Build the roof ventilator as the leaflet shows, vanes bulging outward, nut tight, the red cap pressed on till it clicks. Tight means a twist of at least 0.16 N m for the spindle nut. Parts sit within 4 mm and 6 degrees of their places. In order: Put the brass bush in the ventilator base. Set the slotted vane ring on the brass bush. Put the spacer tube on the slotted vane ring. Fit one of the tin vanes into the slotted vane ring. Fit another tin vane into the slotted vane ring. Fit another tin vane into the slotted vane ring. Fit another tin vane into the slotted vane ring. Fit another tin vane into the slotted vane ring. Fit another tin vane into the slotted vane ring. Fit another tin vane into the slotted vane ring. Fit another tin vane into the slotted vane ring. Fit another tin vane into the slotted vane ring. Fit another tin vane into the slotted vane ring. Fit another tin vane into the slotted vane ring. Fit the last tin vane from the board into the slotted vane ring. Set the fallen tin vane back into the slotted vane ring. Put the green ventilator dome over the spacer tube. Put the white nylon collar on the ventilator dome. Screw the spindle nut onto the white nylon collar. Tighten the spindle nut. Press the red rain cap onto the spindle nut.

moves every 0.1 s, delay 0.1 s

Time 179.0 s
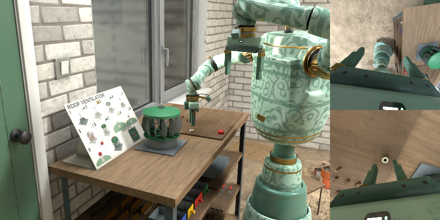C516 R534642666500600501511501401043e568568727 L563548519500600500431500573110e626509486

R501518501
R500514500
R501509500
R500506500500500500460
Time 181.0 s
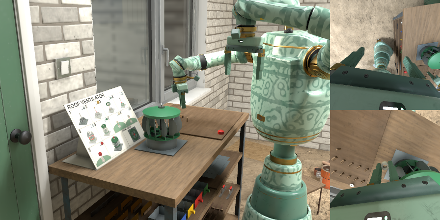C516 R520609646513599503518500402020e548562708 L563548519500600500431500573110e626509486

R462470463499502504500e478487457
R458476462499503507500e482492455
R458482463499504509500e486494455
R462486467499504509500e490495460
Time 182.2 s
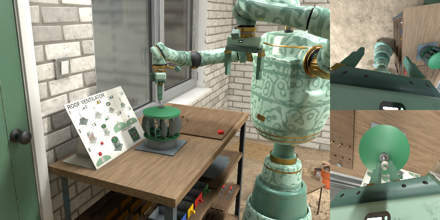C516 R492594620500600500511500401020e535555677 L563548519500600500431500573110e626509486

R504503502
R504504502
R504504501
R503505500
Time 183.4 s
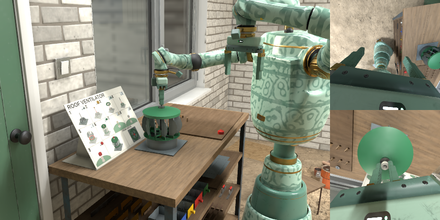C516 R494600621500600500511500401020e536558678 L563548519500600500431500573110e626509486

R500505500
R500505500
R501504500
R501503500
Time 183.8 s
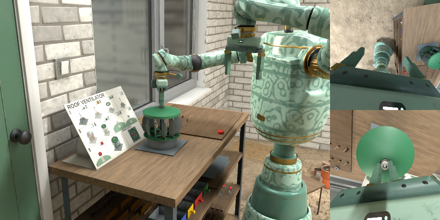C516 R494602621500600500511500401020e536560679 L563548519500600500431500573110e626509486

hold
hold
R500500500500500500518
R500498500
R500488500
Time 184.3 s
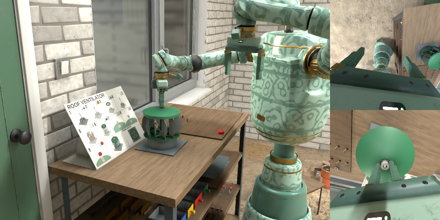C516 R494602621500600500511500401038e536560678 L563548519500600500431500573110e626509486

R500477500500500500511
R501473501
R501475501
R500476500
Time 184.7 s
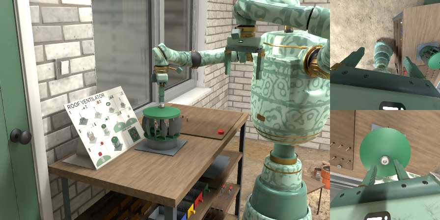C516 R494593621500600500511500401049e535554679 L563548519500600500431500573110e626509486

R500477500
R501486500
hold
R500499500
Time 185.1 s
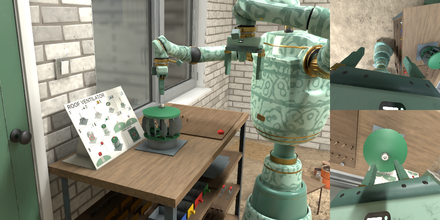C516 R494587621500600500511500401049e534550679 L563548519500600500431500573110e626509486

hold
B500500501
B499498508
B497496520
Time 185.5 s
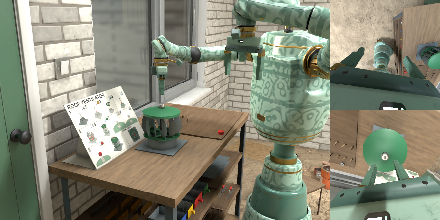C516 R494587620500600500512500401049e534549678 L564548519500600500431500572110e627509486

B495493535
B493490549
B491487560
B490485568
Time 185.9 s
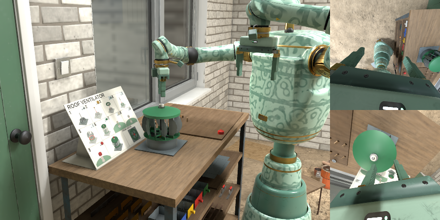C516 R495587608500600500523500403049e530549671 L576548514500600500423500564110e639509489

B490483574
B490483576
B490484576
B490485571
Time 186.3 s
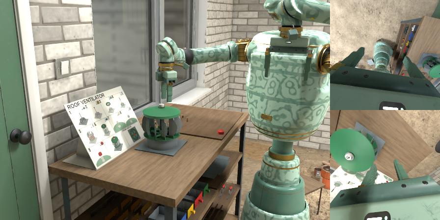C516 R501587585500600500543500410049e522549655 L600548511500600500411500546110e666509498

B491486562
B492488553
B495492540
B497495526
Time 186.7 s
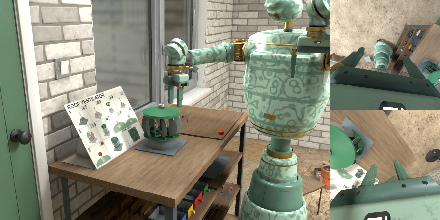C516 R510586566500600500559500419049e518549636 L621548512500600500404500529110e691509514

hold
hold
hold
hold
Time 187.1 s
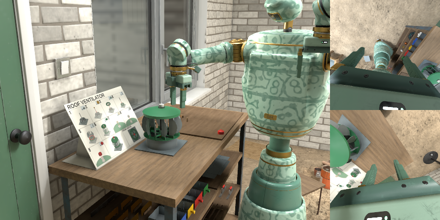C516 R511587564500600500560500420049e517549634 L623548512500600500404500528110e693509515

hold
R500500502500499500500
R497501512500495500500
R493502525500490499500
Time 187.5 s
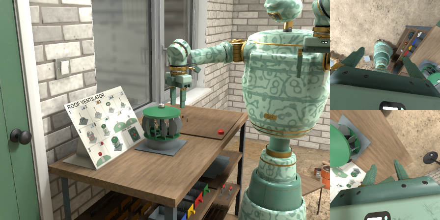C516 R511587566500600500562500422049e517550636 L623548511500600500404500528110e693509515

R488504543501483499500
R484507555501478499500
R482507563501475498500
R482507565502474498500e496511557
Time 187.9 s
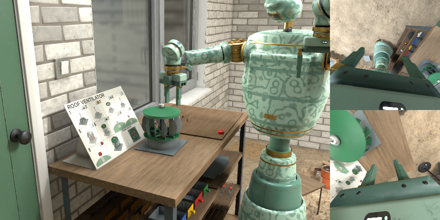C516 R506589583500600500579500439049e513552650 L623548512500600500404500528110e693509515

R481507566503474499500e501511557
R481508565502474499500
R482510565502475499500
R483512566502475499500
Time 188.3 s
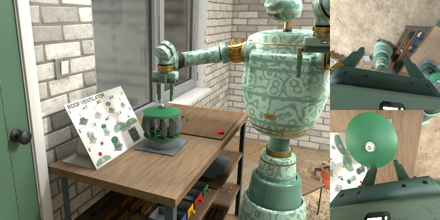C516 R497593613501600503597500476049e514557680 L623548512500600500404500528110e693509515

R483514565502476500500
R484516564502478500500
R485519563502479500500
R484521562501479500500
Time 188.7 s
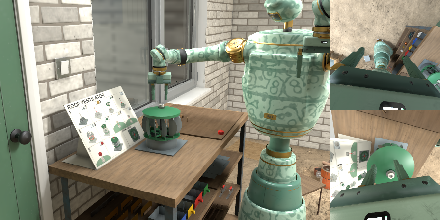C516 R490600640500600505600500509049e522551703 L623548512500600500404500528110e693509515

R484523560500479500500
R484525558500480500500
R483527558499481500500
R483528558499481499500
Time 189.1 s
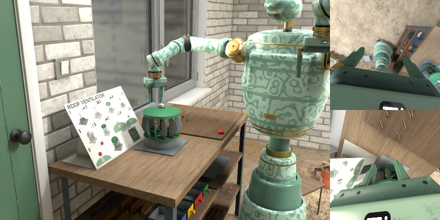C516 R483611665499600504593500537049e530533714 L623548512500600500404500528110e693509515

R483528557499482499500
R484529557498482500500
R484528557498482500500
R484528558499481499500
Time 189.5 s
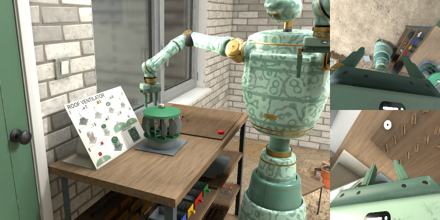C516 R477622686499600502582500557049e532530716 L623548512500600500404500528110e693509515

R485528556499482499500
R486528550499484499500
R489525537500488500500
R494520521500492500500
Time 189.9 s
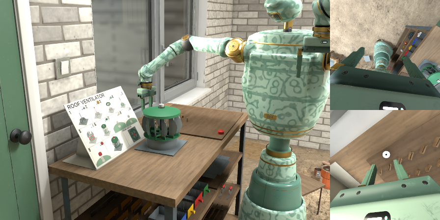C516 R470634708500600500566500575049e530536716 L623548512500600500404500528110e693509515

R498512508
hold
hold
hold
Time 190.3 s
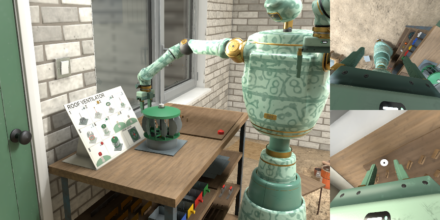C516 R469638712500600500563500578049e529541714 L623548512500600500404500528110e693509515

hold
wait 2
R500500499
hold
hold
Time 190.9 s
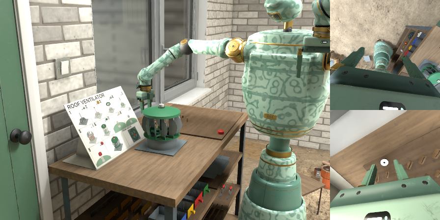C516 R469638711500600500563500578049e529542714 L623548512500600500404500528110e693509515

hold
R503507495
R505514491
R505521491
R502523495
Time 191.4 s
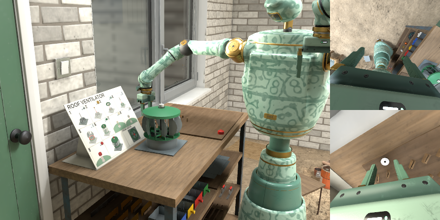C516 R470642709500600500563500578049e528543713 L623548512500600500404500528110e693509515

R501520499
R501516500
R501511500
R500506500
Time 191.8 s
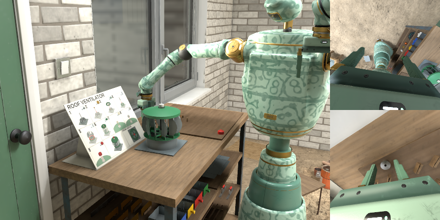C516 R471650708500600500563500578049e527549711 L623548512500600500404500528110e693509515

R500503500
hold
hold
R500499500500500500460
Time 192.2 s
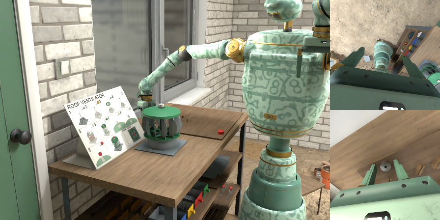C516 R471651708500600500563500578049e527550711 L623548512500600500404500528110e693509515

R500499500500500500460
R500500500500500500469
hold
R500498500
R500491500
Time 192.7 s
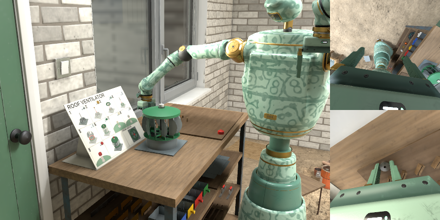C516 R471651708500600500563500578027e527550711 L623548512500600500404500528110e693509515

R501483500
R505481499
R510483497
R517484494
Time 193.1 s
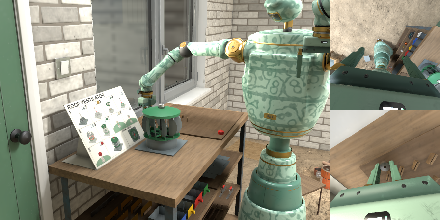C516 R473644708500600500563500578027e528543713 L623548512500600500404500528110e693509515

R522485492
R523487492
R521489493
R513493495
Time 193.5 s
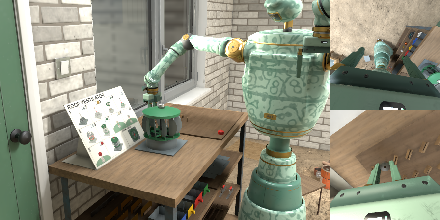C516 R480639705500600500563500578027e531535716 L623548512500600500404500528110e693509515

hold
hold
hold
hold
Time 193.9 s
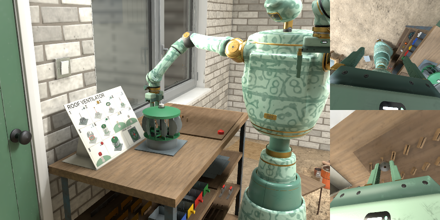C516 R482638704500600500563500578027e532532717 L623548512500600500404500528110e693509515

hold
B498502496
B493509485
B486519469
B480527454
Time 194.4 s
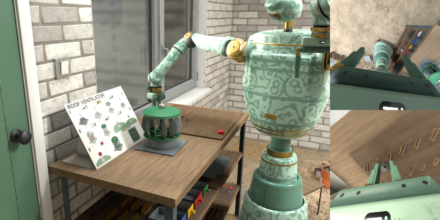C516 R490639710501600500566499575027e541532721 L621548512500600500405500532110e693509513

B476532445
B475533443
B477531448
B482525459
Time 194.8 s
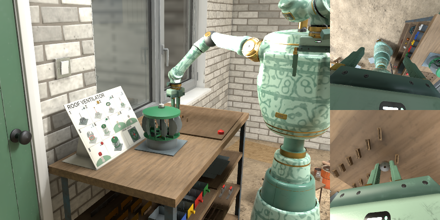C516 R517638730500600500576500565027e565532732 L621548515500600500411500545110e690509506

B489515474
hold
hold
hold
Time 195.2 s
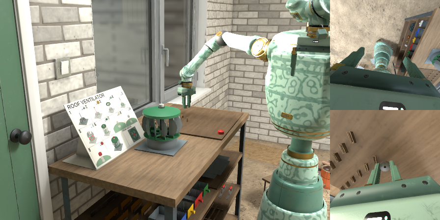C516 R530638737500600500580500560027e582532737 L620548516500600500414500550110e688509502

hold
hold
hold
hold
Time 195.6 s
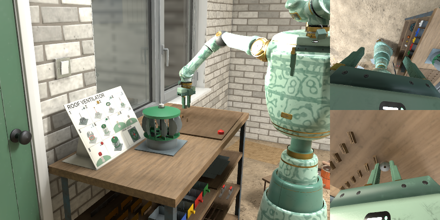C516 R530638737500600500580500560027e581532737 L620548516500600500414500550110e688509502

R497496490500497500500
R494490478500493500500
R489483463500488500500
R486479452500484500500
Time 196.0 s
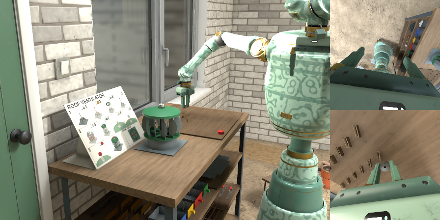C516 R527635728500600500574500568027e581531737 L619548516500600500413500550110e688509502

R484478446500482500500
R484477444500482500500
R484476444499482500500
R483476444499481500500
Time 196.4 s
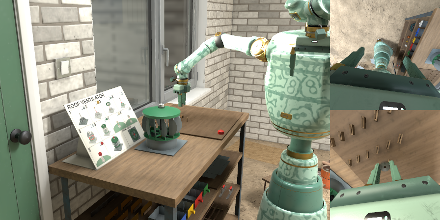C516 R522626708500600501556500583027e579534736 L619548516500600500413500550110e688509502

R483477444500481500500
R484477444500482500500
R484477443500482500500
R484476443500482499500
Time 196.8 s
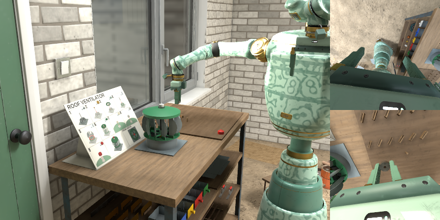C516 R514615682500600500529500596027e569551728 L619548516500600500414500550110e688509502

R484476444500481500500e471528460
R484477444500481500500e471518455
R483477443500481500500
R484477443500482500500
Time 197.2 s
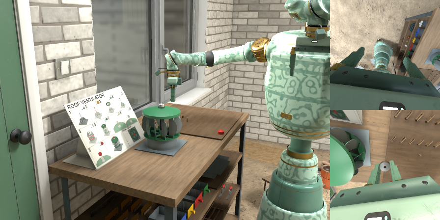C516 R506605658501600500502500600027e557560709 L619548516500600500414500550110e688509502

R484477444500482501500
R484478445500482501500
R485479447500482500500
R487482452500484500500
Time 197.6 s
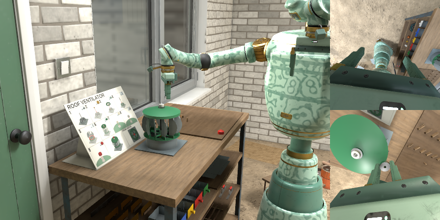C516 R500597638501600500479500598027e550560691 L619548516500600500413500550110e688509502

R490491464499488501500
R494500478499493501500
R498504492
R500503499500499500500
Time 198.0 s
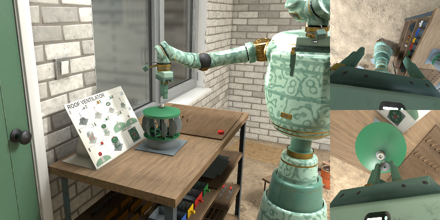C516 R497593624500600500464500593027e547557673 L619548516500600500413500550110e688509502

hold
hold
hold
hold
R501499502
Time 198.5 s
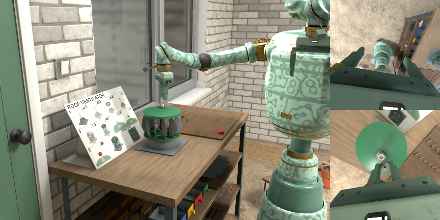C516 R497594624500600500463500593027e547557673 L619548516500600500413500550110e688509502

R501499502
hold
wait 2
R499500499
R498500497
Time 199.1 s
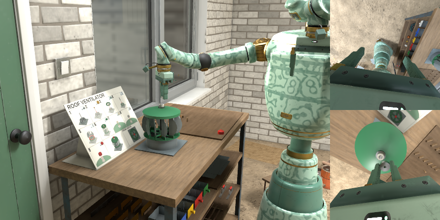C516 R497594625500600500463500593027e547557673 L619548516500600500413500550110e688509502

R498501496
R498501496
R498501496
R497501496
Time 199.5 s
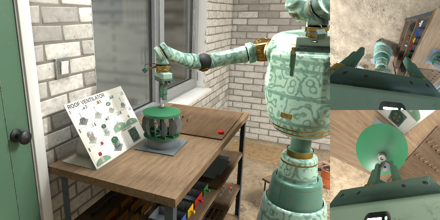C516 R496595623501600500463500593027e547557671 L619548516500600500413500550110e688509502

R497502497
R498502496
R499503497
R499503499
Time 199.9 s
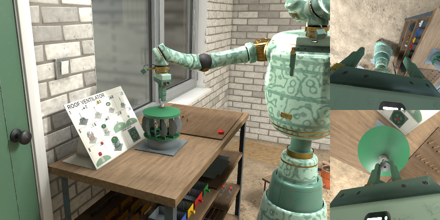C516 R495596622501600500463500593027e547557668 L619548516500600500413500550110e688509502

R500503500
R500503500
R500503500
R501503500
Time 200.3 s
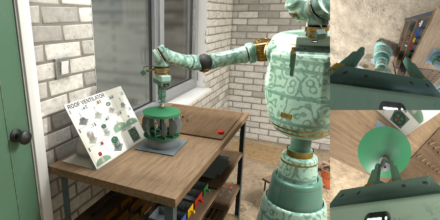C516 R494597621500600500463500593027e548558668 L619548516500600500413500550110e688509502

R501503501
R501502501
R501499500500500500500
hold
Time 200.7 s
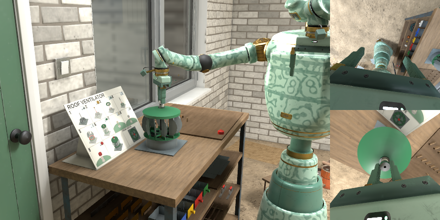C516 R494598621500600500464500593027e548558668 L619548516500600500413500550110e688509502

hold
hold
hold
R501499501500524500500
R501499501500548500500
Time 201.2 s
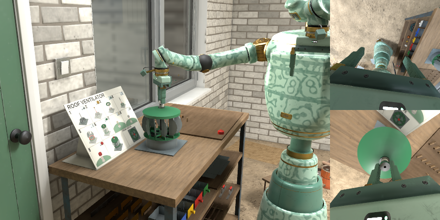C516 R494598621500600500466500594027e547558668 L619548516500600500413500550110e688509502

R500499501500558501500
R500499501500559501500
R500499501500559501500
R500499501500559501500
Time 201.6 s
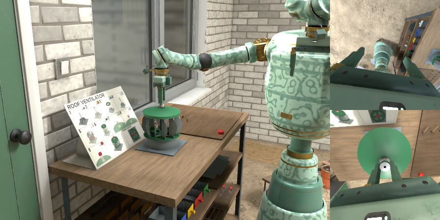C516 R494598621500600500547500588027e547556669 L619548516500600500413500550110e688509502

R501499501500559501500
R501499501500559501500
R501499501500559501500
R501499501500559501500
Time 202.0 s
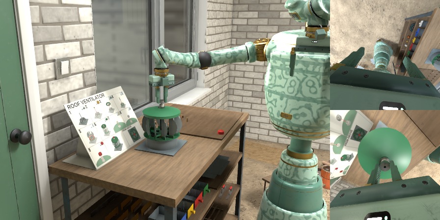C516 R494598621500600500595500532027e547554670 L619548516500600500413500550110e688509502

R501499501500559501500
R501499501500558501500
R501499501500559501500
R501499501500559501500
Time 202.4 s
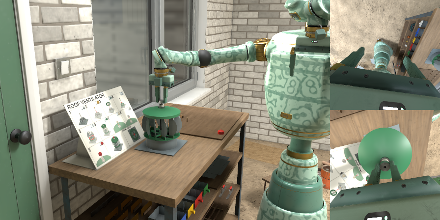C516 R494598621500600500587500450027e546552670 L619548516500600500413500550110e688509502

R501499501500559501500
R501499501500559501500
R501499501501559501500
R501499501501559500500
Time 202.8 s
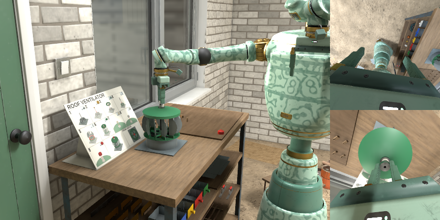C516 R494598621500600500508500400027e546549671 L619548516500600500414500550110e688509502

R501499501500559500500
R501499501500559501500
R501499501500560501500
R501499501500556501500
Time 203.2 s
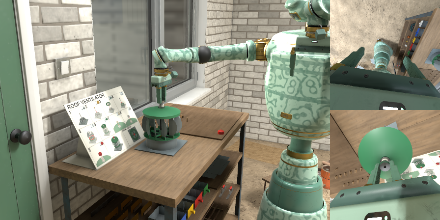C516 R494598621500600500430500428027e546547672 L619548516500600500413500550110e688509502

R501498501500536500500
R501497501
hold
hold
